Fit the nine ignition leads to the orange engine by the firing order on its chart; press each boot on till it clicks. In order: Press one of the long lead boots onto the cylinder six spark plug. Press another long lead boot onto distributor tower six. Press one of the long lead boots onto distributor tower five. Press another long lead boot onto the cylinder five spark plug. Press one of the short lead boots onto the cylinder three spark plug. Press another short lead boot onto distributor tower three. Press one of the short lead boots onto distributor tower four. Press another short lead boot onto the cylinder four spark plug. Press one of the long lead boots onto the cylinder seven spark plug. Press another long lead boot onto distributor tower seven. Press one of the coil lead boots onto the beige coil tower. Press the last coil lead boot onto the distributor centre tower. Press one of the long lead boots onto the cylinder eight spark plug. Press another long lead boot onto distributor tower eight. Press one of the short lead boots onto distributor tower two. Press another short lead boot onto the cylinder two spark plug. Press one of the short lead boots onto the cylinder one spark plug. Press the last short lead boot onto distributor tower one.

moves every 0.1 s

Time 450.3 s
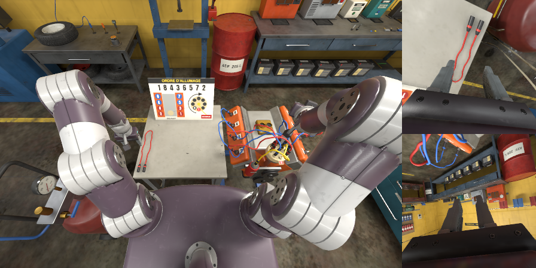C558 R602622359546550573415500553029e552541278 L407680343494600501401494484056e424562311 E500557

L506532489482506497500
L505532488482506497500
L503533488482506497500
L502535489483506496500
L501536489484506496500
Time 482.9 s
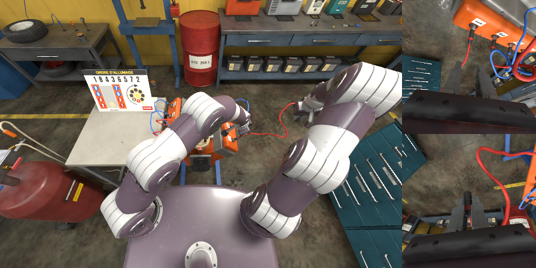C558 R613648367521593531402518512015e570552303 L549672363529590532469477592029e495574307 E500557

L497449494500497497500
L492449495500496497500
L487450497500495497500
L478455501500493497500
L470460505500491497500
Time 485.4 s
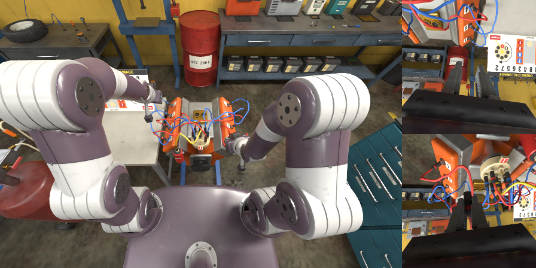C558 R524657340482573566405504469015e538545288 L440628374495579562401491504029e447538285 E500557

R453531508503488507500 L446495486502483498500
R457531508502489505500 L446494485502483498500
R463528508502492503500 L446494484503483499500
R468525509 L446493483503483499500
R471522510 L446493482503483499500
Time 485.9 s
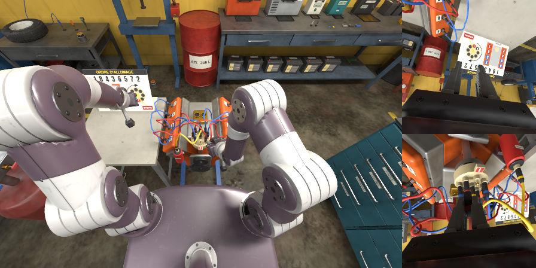C558 R504672345470570565410500457015e524562304 L414626366479576562404495474029e442538279 E500557

R474520511 L447493482503483499500
R479513514 L447493483503483499500
R484507517 L449493484502484499500
R488503518 L458494485502487499500
R491501516 L469495488502490500500
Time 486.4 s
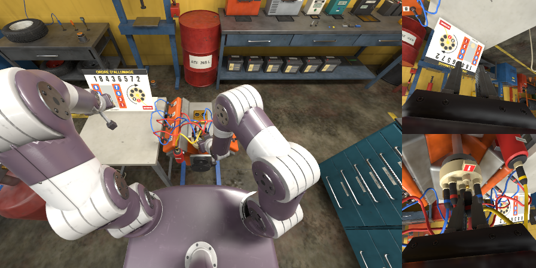C558 R494678354469570564410500457015e516569308 L391624359466574558414500450029e438538278 E500557

R495500509 L482496492
L492496496
hold
L499498498500499500500
hold
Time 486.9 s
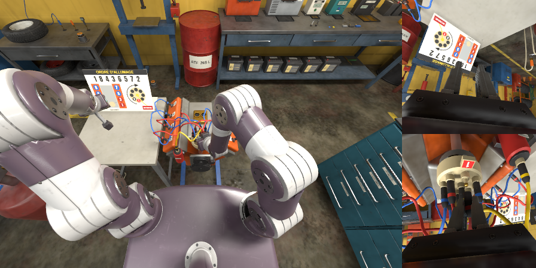C558 R493678355469570565410500457015e516569309 L387623358464574557415500447029e437538278 E500557

hold
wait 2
R502499499 L502498499
R503500499 L503498498
hold
hold
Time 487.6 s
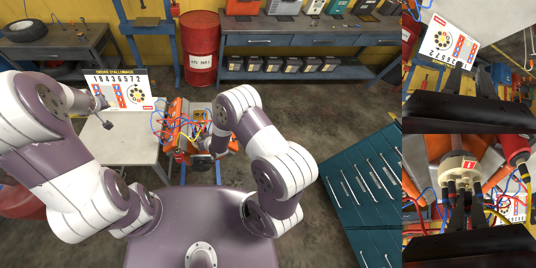C558 R494678355469570565410500457015e516569309 L388623357464574557416500446029e438538277 E500557

R501499499
hold
hold
L501499499
hold
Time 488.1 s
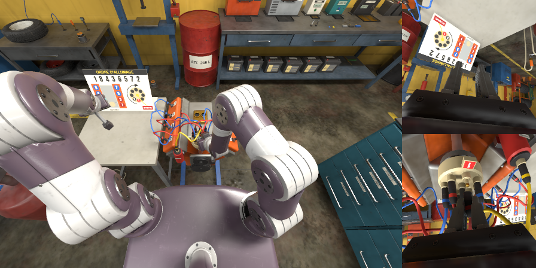C558 R494678355469570565410500457015e516569309 L388623358464574557416500446029e438539277 E500557

R500503499499500499500
R499507499
R499508500499499500500
R499507500
R501506499
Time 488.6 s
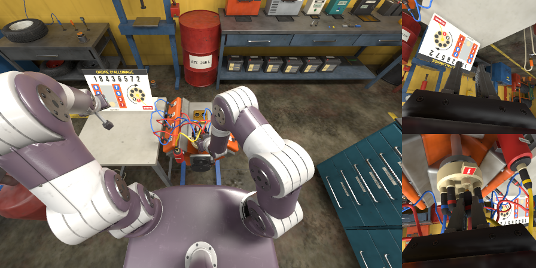C558 R493681356469571563410500456015e515572311 L388623358464574557416500446029e438539277 E500557

R501505499
hold
hold
hold
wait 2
R501504498
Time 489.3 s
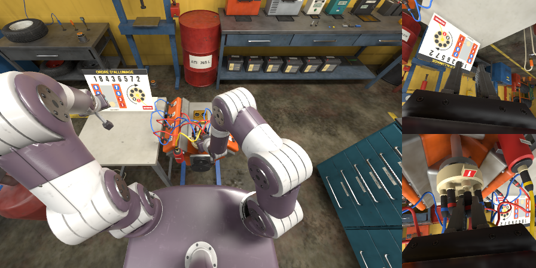C558 R493683356469571563410500456015e515573312 L388623357464574557416500446029e438539277 E500557

R501509498
R502511498
R502513498499500499500
R502512498
R502508498
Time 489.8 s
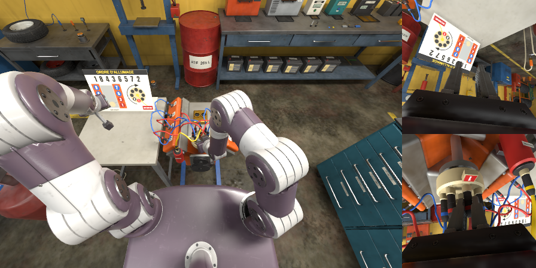C558 R493686356469570565410500457015e514577314 L387623358464573557416500446029e438539278 E500557

R502503498
R502498498
R502497498
hold
hold
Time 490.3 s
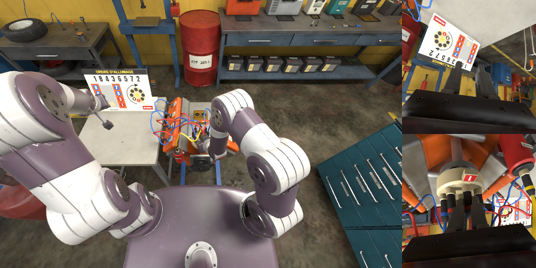C558 R493685355469572563410500457015e515575312 L388623357464574557416500446029e438539276 E500557

hold
R502497497500500500510
R502497497500500500506
hold
hold
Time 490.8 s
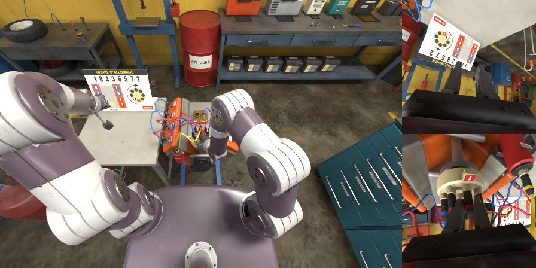C558 R493685355469571563410500457021e514575312 L388623357463574557416500446029e438539277 E500557

R501498499
R503492494
R507484487
R510477481
R512472477
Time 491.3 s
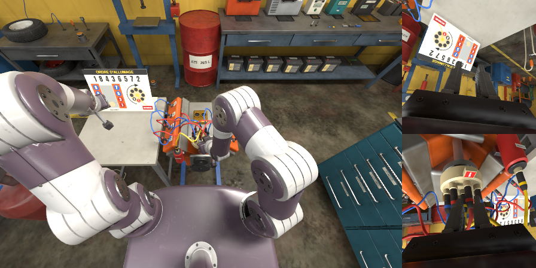C558 R496679350470571563410500457021e517569308 L388623357464574557416500446029e438539277 E500557

R513467474
R515464476501501500509
R522460486501504501500
R530457496502508501500
R537456504503511501500
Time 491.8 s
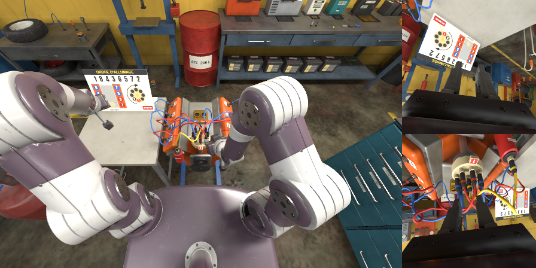C558 R504661342471570565408500460030e527551293 L388623358464574557416500446029e438539277 E500557

R541457509504513501500
R544461514504515501500
R547466518504516500500
R550473522504517500500
R552479525504518500500
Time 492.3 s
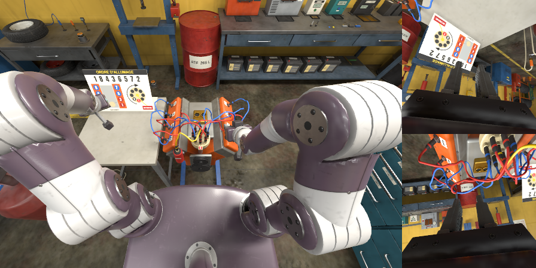C558 R529640350489565576401500487030e539540277 L388623358464574557416500446029e437539277 E500557

R553484528504518500500
R554486528504517499500
R556486526504516499500e510499513
R557486522504516499500e512499514
R558486515504516499500e512500509
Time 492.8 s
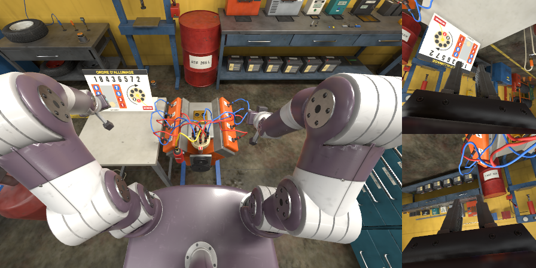C558 R557633363512560579401499515030e545540281 L388623358464574557416500446029e437539277 E500557

R559485508504516498500e512501503
R560483500505516498500e511500498
R560483493505516498500e511499496
R559484488504515497500e510498495
R556484486503515497500
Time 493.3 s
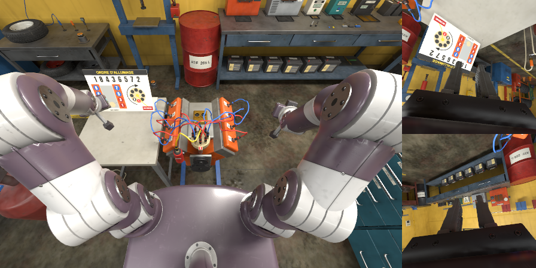C558 R585627364532554578408499538030e551540280 L388623358464574557416500446029e437539277 E500557

R547487487503513498500
R535490489502510498500
R520494493
hold
hold
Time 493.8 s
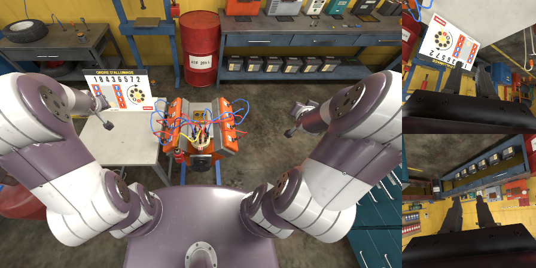C558 R603622359545550573415500552030e553539279 L387623358463574557416500446029e437539277 E500557

hold
hold
hold
hold
hold
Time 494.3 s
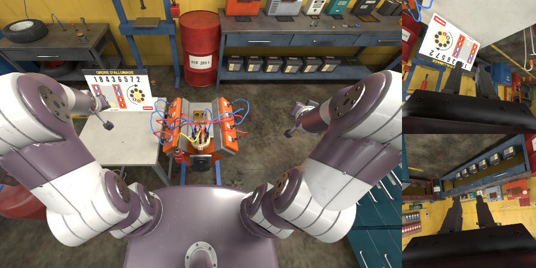C558 R603622359546550573415501553030e553540279 L387623358463574557416500446029e437539277 E500557

hold
hold
hold
hold
hold
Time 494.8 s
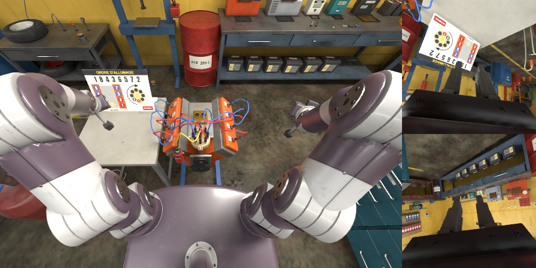C558 R603622359546550573415501553030e553540279 L387623358463574557416500446029e437539277 E500557

done
